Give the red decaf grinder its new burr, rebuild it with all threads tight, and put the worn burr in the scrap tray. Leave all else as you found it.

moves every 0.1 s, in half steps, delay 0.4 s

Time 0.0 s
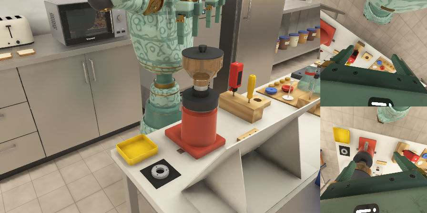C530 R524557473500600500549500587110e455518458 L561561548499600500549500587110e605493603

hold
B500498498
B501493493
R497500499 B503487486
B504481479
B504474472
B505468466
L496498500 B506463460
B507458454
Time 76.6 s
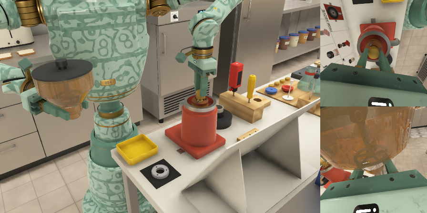C530 R449574379586518453452500412052e336537419 L533598442500600500467500594031e570511496

L499484503
L499470503500506500500
L499452503500522500500e507502521
L508450503500542500500e510510528
L529478512500566500500e513532538
L551510520500582500500e520556553
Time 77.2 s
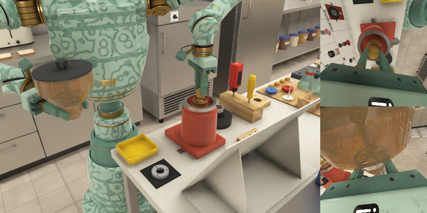C530 R449574379586518453452500412052e336537419 L533596442501600500468500595031e570511496

L567538526499586498500e517560558
L573554530499584498500e510548556
L573560530501582497500
L572560527499584498500
L570562527499584498500
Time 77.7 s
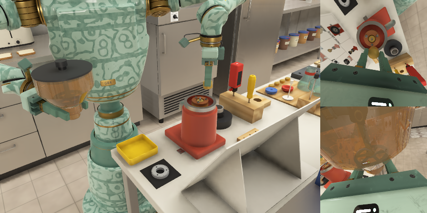C530 R449574379586518453452500412052e336537419 L541591445499600499523501597031e574518506

L565568527498580496500
L554576521498566496500
L540586514499548498500
L523592508500524500500
L510596502
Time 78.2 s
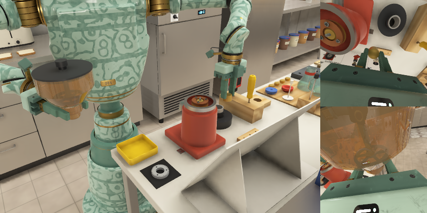C530 R449574379586518453452500412052e336537419 L561609454500600500586500551031e575528519

L502598499
L499590498497500499500e494538459
L497562497
L496534500
L496520500
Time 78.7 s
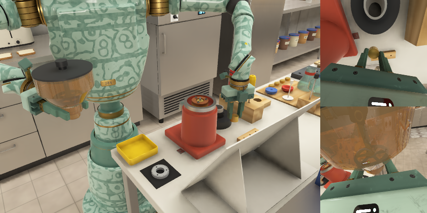C530 R449574379586518453452500412052e336537419 L570634457500600501597500524031e575534515

L497514499
hold
L498506501
hold
hold
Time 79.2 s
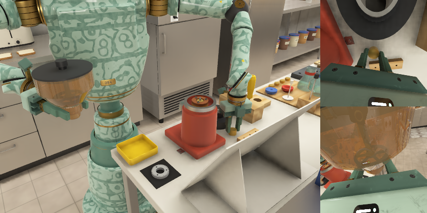C530 R449574379586518453452500412052e336537419 L570647457501600500597499524031e574540507

L499506503500500500515
hold
L497504503
hold
L498484501
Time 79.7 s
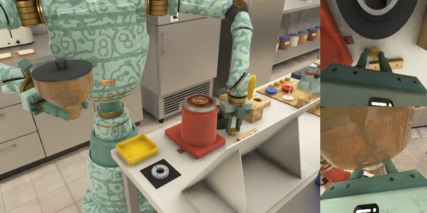C530 R449574379586518453452500412052e336537419 L570647457501600500597499524031e574541507

L500444500
L501408502500500500522
L500394504
L502394510
L505398522501502502500
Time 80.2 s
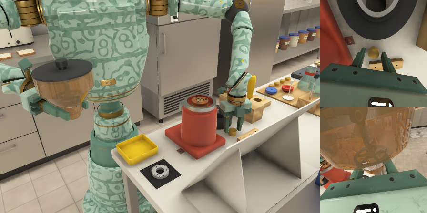C530 R449574379586518453452500412052e336537419 L569645457501600500597499523046e574540507

L509404537501514502500
L515414557502538499500
L519424572501558497500
L521436582502566499500
L523446588502564499500e460512592
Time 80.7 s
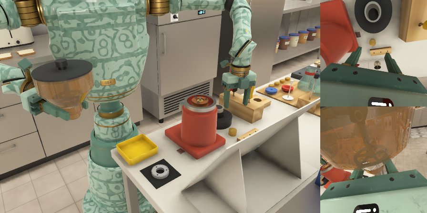C530 R449574379586518453452500412052e336537419 L570617460500600499598500522068e575532524

L525450591502562499500e457518589
L525450591502564499500e455516584
L525450591501564497500e453514576
L524460590501560497500e451516564
L520486580504554498500e454524551
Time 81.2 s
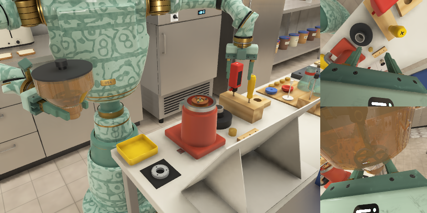C530 R449574379586518453452500412052e336537419 L576598481500600499595499468068e568533549

L516506565504544498500
L510508535502524499500
hold
hold
hold
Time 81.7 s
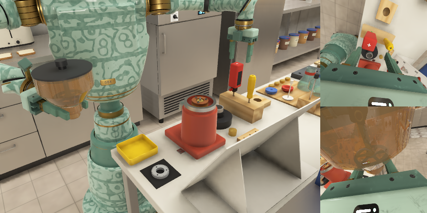C530 R449574379586518453452500412052e336537419 L582589504500600499564499423068e555538569

hold
hold
L495530504500498500500
L490562506
L493578505498498501500e486538504
L498580501e490542498
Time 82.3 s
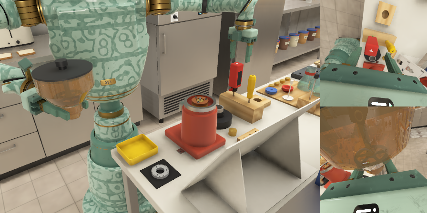C530 R449574379586518453452500412052e336537419 L582590506500600500558500419068e552540571

L500566500e494530496
L500546500e497518497
L500524500e497512499
hold
hold
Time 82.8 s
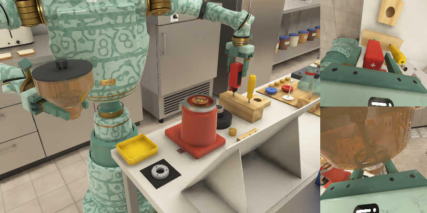C530 R449574379586518453452500412052e336537419 L581608507499600500560500420068e550547572

L500498500499500498460
L500500500502500499460
L498500501500500500460
L500498500500500500490
L500498500500500500490
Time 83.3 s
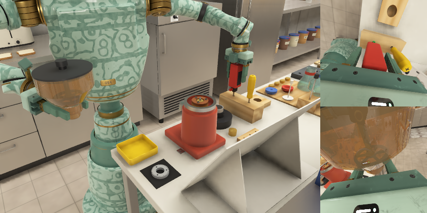C530 R449574379586518453452500412052e336537419 L581613507500600499560500420068e550549571

L500498500499500498490
hold
hold
hold
hold
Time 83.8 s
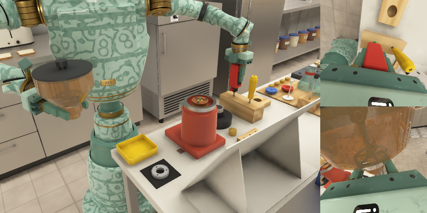C530 R449574379586518453452500412052e336537419 L581613507500600500559500420042e550549571

hold
L500486500
L501470502
L499436503498500501500e499482507
L498408501e507466501
L493398494e513452501
L485402485e519452494
L466428460503492501500e527456480
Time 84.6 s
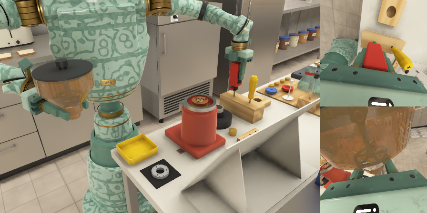C530 R449574379586518453452500412052e336537419 L581610507501600500560499420042e550548572

L448456437501484502500e540464460
L438480424501480502500e547472450
L434490419501480502500e550478438
L433494417499482503500
L433496417499482503500
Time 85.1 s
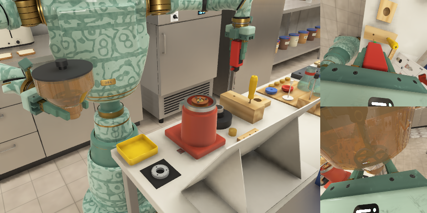C530 R449574379586518453452500412052e336537419 L578586503501600500562499421042e553537570

L434496419500482500500
L437502420500482500500
L448528433499484503500
L460552450499488503500
L473556466498494501500
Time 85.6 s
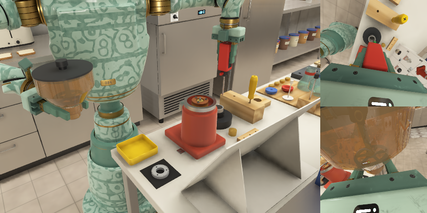C530 R449574379586518453452500412052e336537419 L560583480500600500575500434042e567530552

L481544475
L486522482
L490506487
L491498489
L491498489
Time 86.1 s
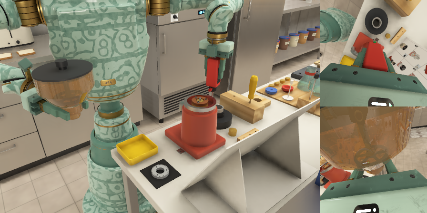C530 R449574379586518453452500412052e336537419 L548593464500600500583500444042e574530530

hold
hold
L501496502
hold
hold
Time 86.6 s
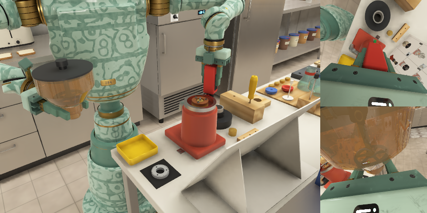C530 R449574379586518453452500412052e336537419 L545597459500600500583500444042e575531524

hold
L510498518
L519490531
L514454524
L504414509
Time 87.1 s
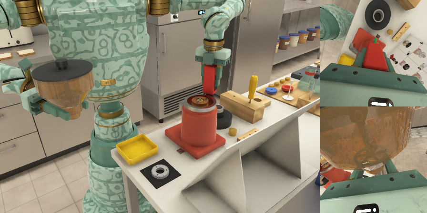C530 R449574379586518453452500412052e336537419 L545597459500600500583500444042e575531523

L499398503
L498396501
L495398493
L490404480
Re500498500 L477430451502496499500e506472426
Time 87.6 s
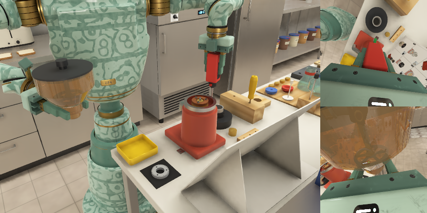C530 R449574379586518453452500412052e336537419 L548584463500600499583500444042e574529530

L467460425502494499500
L464490418499494498500
L466512428498494501500
L480510456498496501500
hold
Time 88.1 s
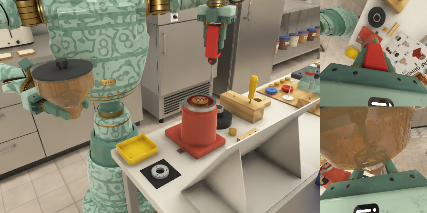C530 R449574379586518453452500412052e336537419 L544561455500600500584500446042e575525521

L498498501
hold
hold
hold
hold
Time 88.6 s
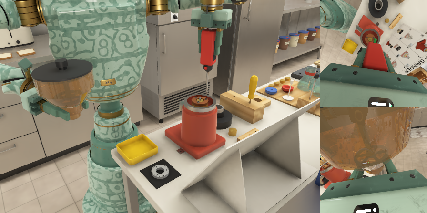C530 R449574379586518453452500412052e336537419 L539563443500600500586500449042e574522504

L499496503
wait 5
L499496503
hold
hold
L498510501
L498522501
L501522502
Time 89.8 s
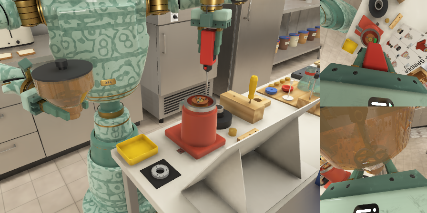C530 R449574379586518453452500412052e336537419 L539563443500600500586500449042e574522504

L501516502
L498512501
L498512501
hold
L500514500
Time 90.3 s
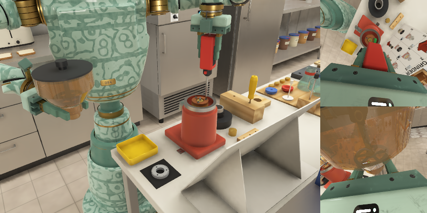C530 R449574379586518453452500412052e336537419 L539567443500600500586500449042e574524504

hold
hold
hold
hold
hold
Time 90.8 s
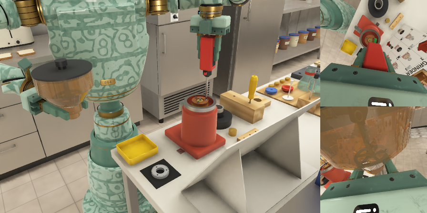C530 R449574379586518453452500412052e336537419 L538568443501600500586499448042e574524504

L501514502
hold
L500514500
L500514500
hold
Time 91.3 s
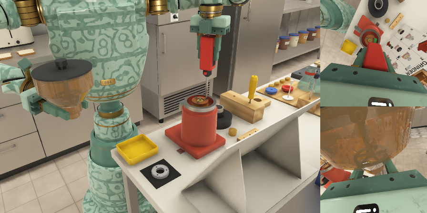C530 R449574379586518453452500412052e336537419 L538567443501600500586499448042e574524504

hold
hold
hold
hold
hold
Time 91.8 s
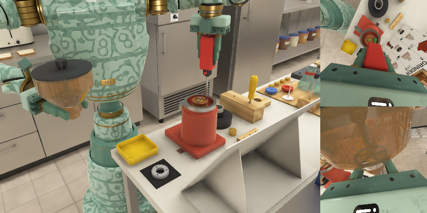C530 R449574379586518453452500412052e336537419 L538567443501600500586499448042e574524504

L500514500
hold
hold
hold
hold
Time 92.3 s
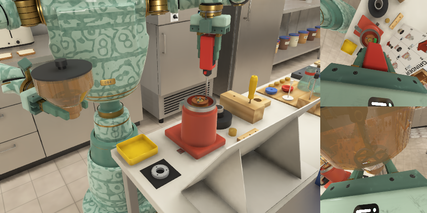C530 R449574379586518453452500412052e336537419 L538567443501600500586499448042e574524504

hold
hold
hold
L501514502
hold
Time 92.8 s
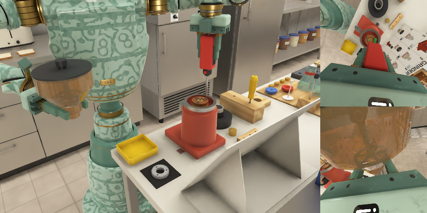C530 R449574379586518453452500412052e336537419 L538567443501600500586499448042e574523504

hold
hold
hold
hold
hold
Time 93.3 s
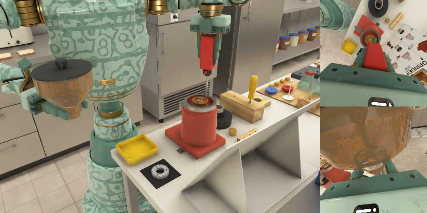C530 R449574379586518453452500412052e336537419 L538567443501600500586499448042e574524504

hold
hold
hold
hold
hold
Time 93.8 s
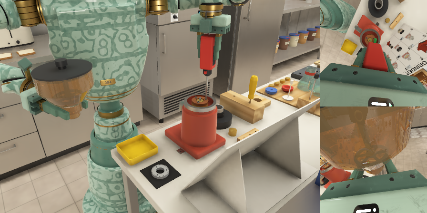C530 R449574379586518453452500412052e336537419 L538567443501600500586499448042e574524504

hold
hold
L500510500
L500494500
L496478500
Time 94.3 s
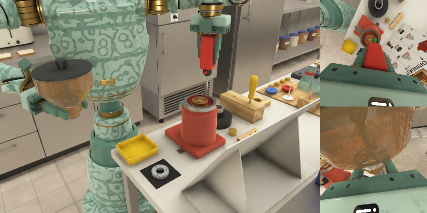C530 R449574379586518453452500412052e336537419 L538567443501600500586499448042e574524504

L477474486
L460484476
L464498476
L479506485
L491510495
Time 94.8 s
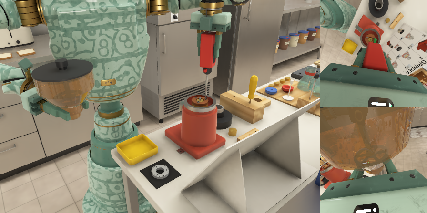C530 R450574379586518453452500412052e336537419 L538564442500600500586500449042e574523504

L498510501
L498510501
L498512501
L498514501
L501512502
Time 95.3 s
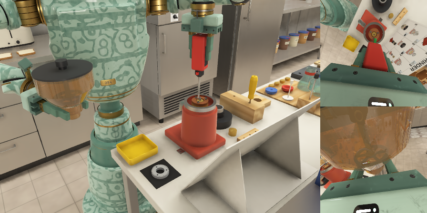C530 R449574379586518453452500412052e336537419 L531566437500600500586500449042e572522495

L501512502
hold
L500510500
hold
hold
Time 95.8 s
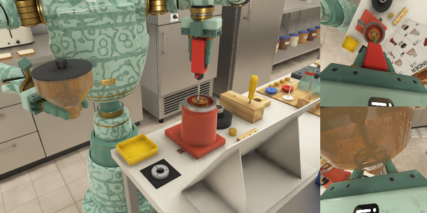C530 R449574379586518453452500412052e336537419 L531568438501600499586499448042e572523495

hold
hold
hold
hold
hold
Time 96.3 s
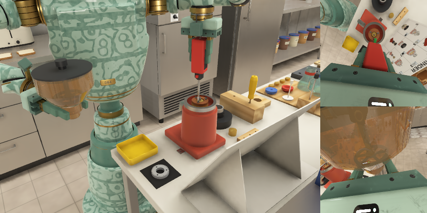C530 R449574379586518453452500412052e336537419 L531568437501600500586499448042e572523495

hold
hold
hold
L501512502
hold
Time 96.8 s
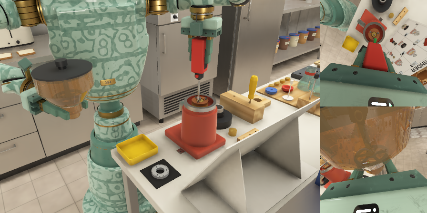C530 R449574379586518453452500412052e336537419 L531568437501600500586499448042e572523495

L500512500
hold
hold
L501512502
hold
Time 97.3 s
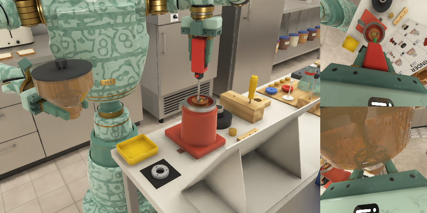C530 R449574379586518453452500412052e336537419 L531567437501600500586499448042e572523495

hold
hold
L500512500
hold
hold
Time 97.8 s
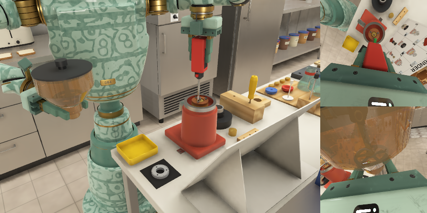C530 R449574379586518453452500412052e336537419 L531567437501600500586499448042e572523495

hold
hold
L501512502
hold
hold
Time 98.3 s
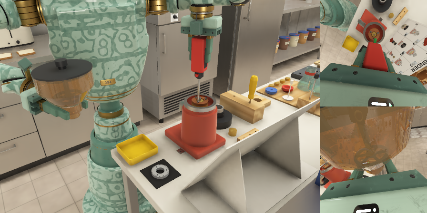C530 R449574379586518453452500412052e336537419 L531567437501600500586499448042e572522495

L501510502
L501494502
L500478506
L497474529
L493486551
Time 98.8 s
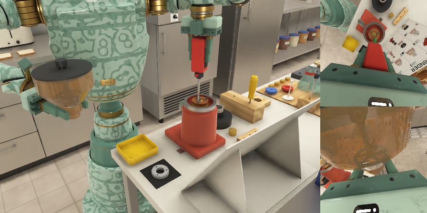C530 R449574379586518453452500412052e336537419 L531567437501600500586499448042e572523495

L495498545
L498506527
L498510512
L499510503
L500510500
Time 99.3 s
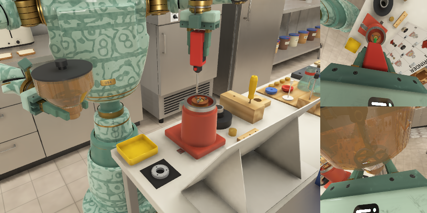C530 R449574379586518453452500412052e336537419 L530564444500600499586499449042e573521500

L501512502
L499514503
L498512501
hold
L500514500
